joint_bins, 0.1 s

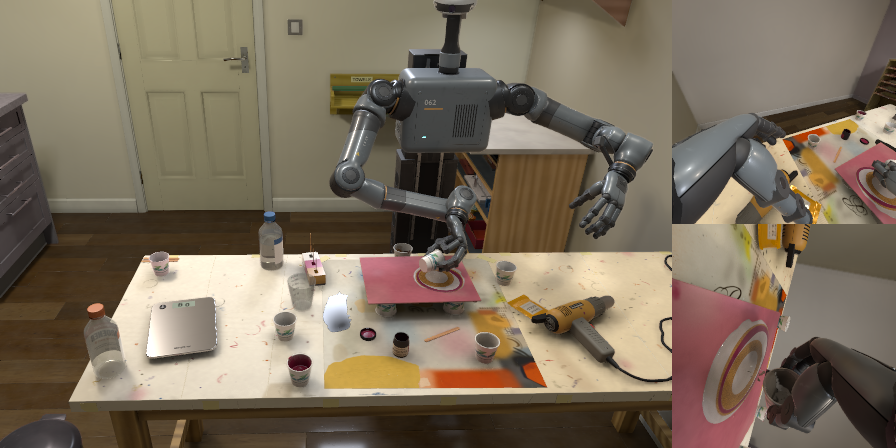R joints 42 33 -88 108 -20 -107 40, 487 -95 880, 38 -80 -46, 90 43 0, 42, tips 17 16 123, 26 75 124, 6 75 124, -13 41 62. L joints 13 68 -4 116 91 -59 33, 558 245 1054, -10 -61 -79, -99 16 0, 96, tips 17 13 122, 29 -106 123, 6 -107 125, -18 -107 121. Torso joints 677. Base. Camera 1731 -465 1683, -88 6 -48, 6 100 1

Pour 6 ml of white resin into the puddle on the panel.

127 130 131 131 130 131 129 74 128 128 128 128 128 128 128 128 128 128 128 128 128 128 128 128 128 128 128 255 128 128 128 128 128 128 128 128 128 128 128 128 128 128 128 128
